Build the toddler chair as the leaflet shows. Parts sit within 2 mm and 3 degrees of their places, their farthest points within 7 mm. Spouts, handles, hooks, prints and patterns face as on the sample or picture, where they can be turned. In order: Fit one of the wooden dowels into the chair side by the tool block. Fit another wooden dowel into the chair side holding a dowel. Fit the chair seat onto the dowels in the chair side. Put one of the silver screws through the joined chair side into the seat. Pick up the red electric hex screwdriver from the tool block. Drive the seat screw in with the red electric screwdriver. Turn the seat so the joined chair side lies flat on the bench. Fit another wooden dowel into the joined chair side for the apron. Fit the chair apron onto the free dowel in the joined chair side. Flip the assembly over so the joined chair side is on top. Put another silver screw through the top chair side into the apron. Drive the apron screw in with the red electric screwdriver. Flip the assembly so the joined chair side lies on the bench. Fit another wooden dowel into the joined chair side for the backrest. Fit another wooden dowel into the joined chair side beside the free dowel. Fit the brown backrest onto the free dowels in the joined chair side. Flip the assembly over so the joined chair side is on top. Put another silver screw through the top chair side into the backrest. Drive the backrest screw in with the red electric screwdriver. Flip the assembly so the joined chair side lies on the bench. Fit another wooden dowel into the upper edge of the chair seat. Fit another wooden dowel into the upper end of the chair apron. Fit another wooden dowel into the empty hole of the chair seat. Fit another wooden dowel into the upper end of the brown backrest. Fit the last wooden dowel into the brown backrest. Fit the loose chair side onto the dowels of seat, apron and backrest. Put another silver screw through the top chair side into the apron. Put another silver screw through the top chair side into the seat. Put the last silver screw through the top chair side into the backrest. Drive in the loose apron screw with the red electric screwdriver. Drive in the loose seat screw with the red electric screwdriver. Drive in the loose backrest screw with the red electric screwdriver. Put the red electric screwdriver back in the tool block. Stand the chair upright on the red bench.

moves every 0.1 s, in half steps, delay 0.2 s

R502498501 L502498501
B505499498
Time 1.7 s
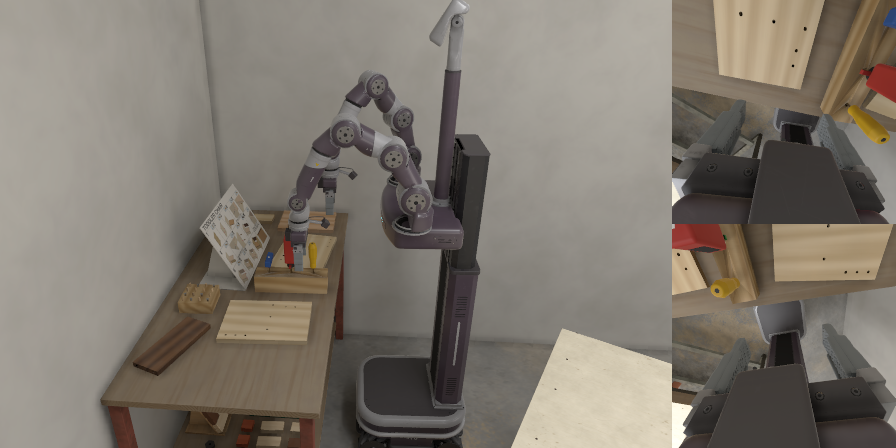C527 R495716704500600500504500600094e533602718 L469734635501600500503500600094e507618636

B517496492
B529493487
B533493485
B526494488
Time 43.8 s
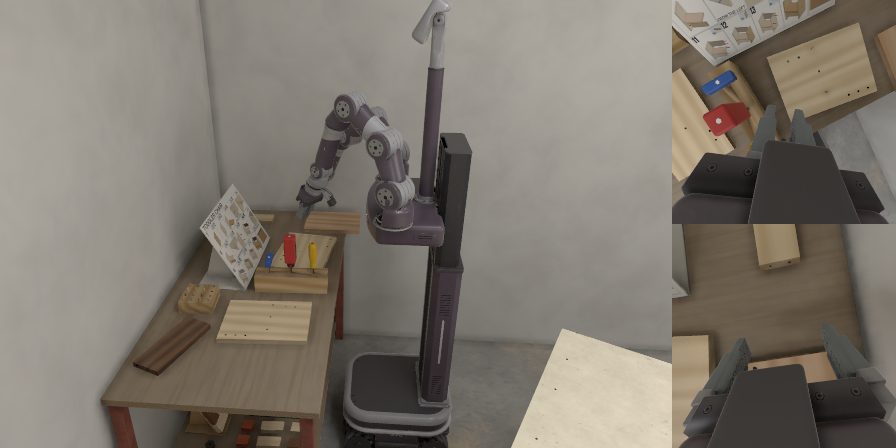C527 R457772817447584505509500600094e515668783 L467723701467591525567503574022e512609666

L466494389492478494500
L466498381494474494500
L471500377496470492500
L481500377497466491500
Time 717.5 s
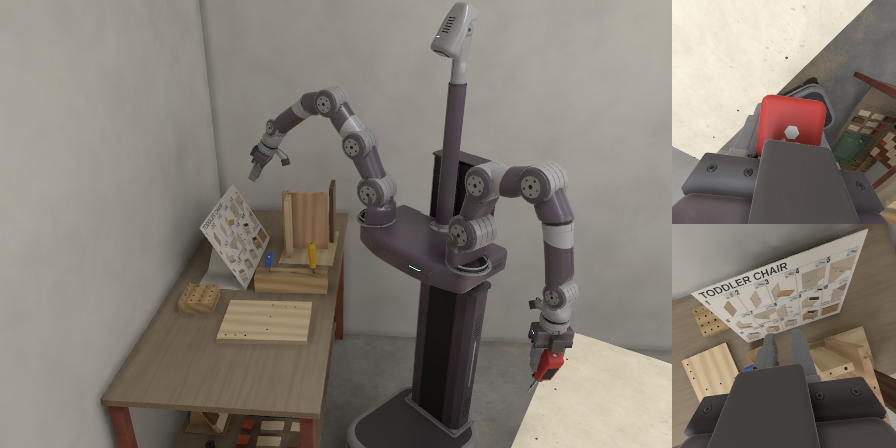C527 R421690716456588516526495596021e496606672 L636743515500600500400500498046e621620537

R425498414499490502500
R425500414498490503500
R428500414498490503500
R428502414498490503500
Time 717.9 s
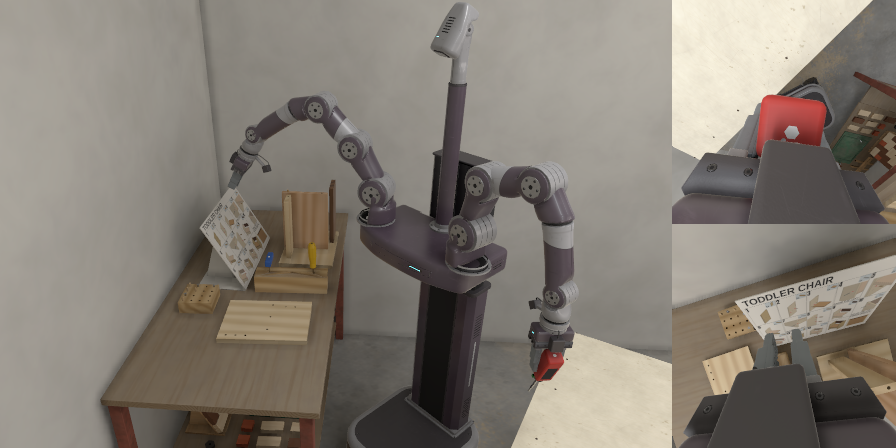C527 R403690695454588512519497598021e488609666 L636743515500600500400500498046e621620537

R430508417498490503500
R434522425499492502500
R442542432497492501500
R449564442498492503500
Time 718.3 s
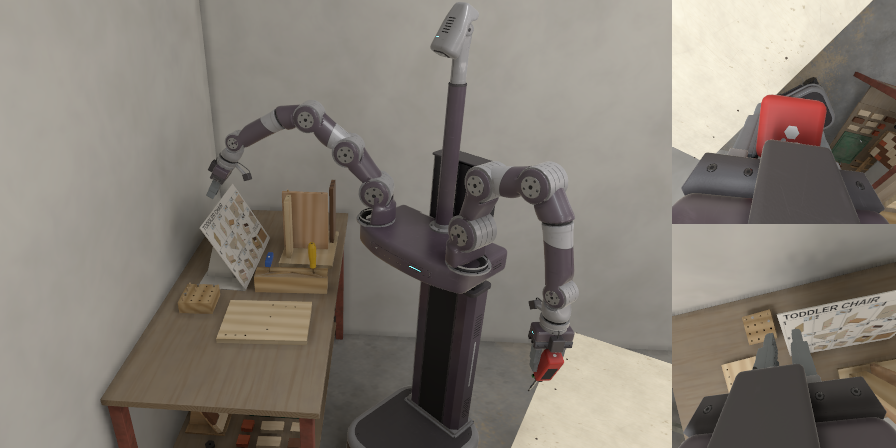C527 R388692677452587508512498599021e479614659 L636743515500600500400500498046e621620537

R457580450498494503500
R462590456499496502500
R466596461499496502500
R470602466499496502500
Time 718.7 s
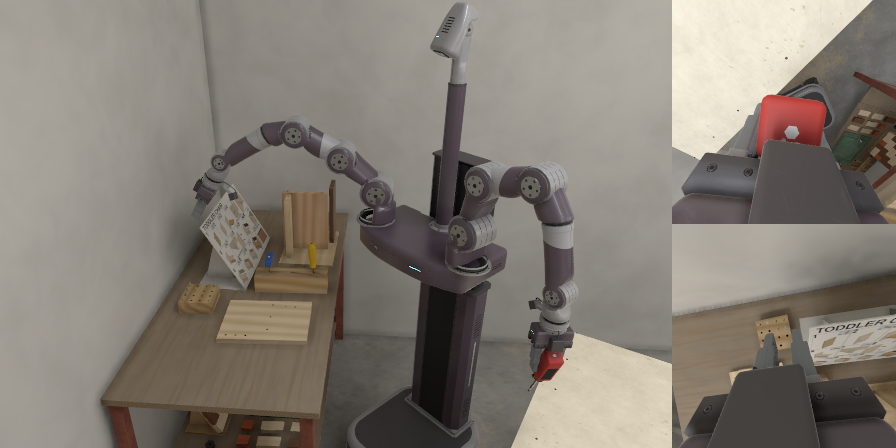C527 R378704665452587505508499600021e468625655 L636743515500600500400500498046e621620537

R476604475499496502500
R483606482
R491608489499498502500
R496610495
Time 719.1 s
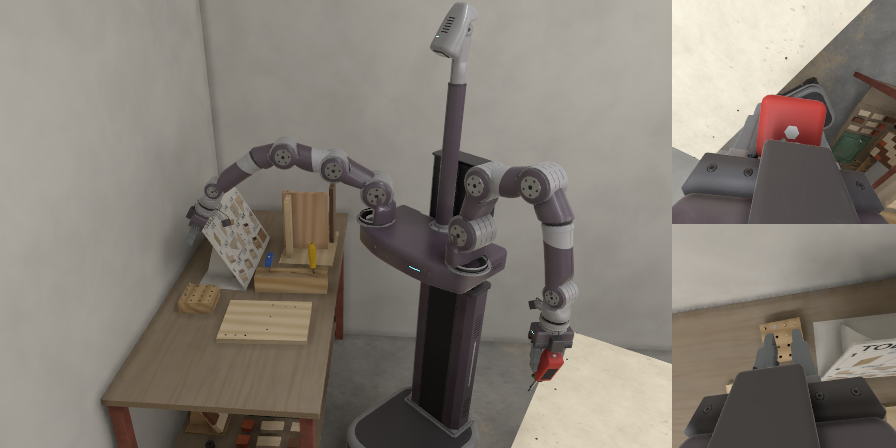C527 R370728657451587503505499600021e459642652 L636743515500600500400500498046e621620537

R500606500
R502594501
R502574504
R502550504
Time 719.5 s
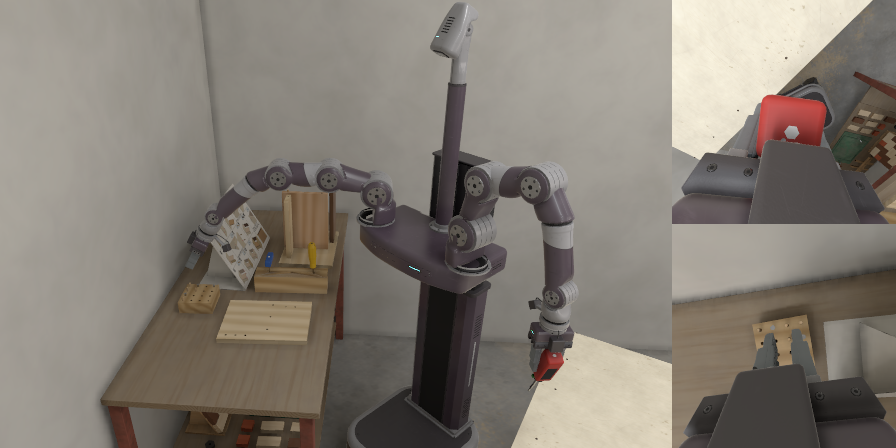C527 R369749655452587502504500600021e454660651 L636743515500600500400500498046e621620537

R502528504
hold
hold
R502498501
